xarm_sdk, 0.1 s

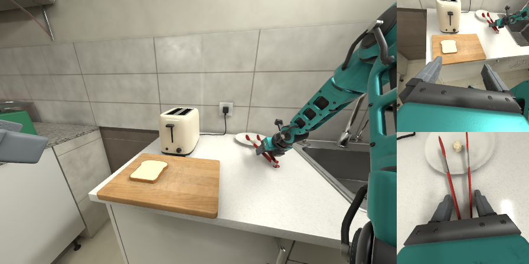R 406 -624 22, 58 -37 -72, -54 -84 0, 54. L 361 51 265, 38 -74 -56, -89 -46 0, 94. Camera 117 -52 327, 78 -52 -35, -56 -83 0
right.set_servo_cartesian([405.7, -623.6, 21.8, -179.9, -43.9, -32.7])
right.set_gripper_position(489)
left.set_servo_cartesian([361.3, 51.4, 265.1, -179.9, -56.1, -62.6])
left.set_gripper_position(850)

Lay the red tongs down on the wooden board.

right.set_servo_cartesian([405.6, -623.6, 22.0, -180.0, -43.9, -32.6])
right.set_gripper_position(281)
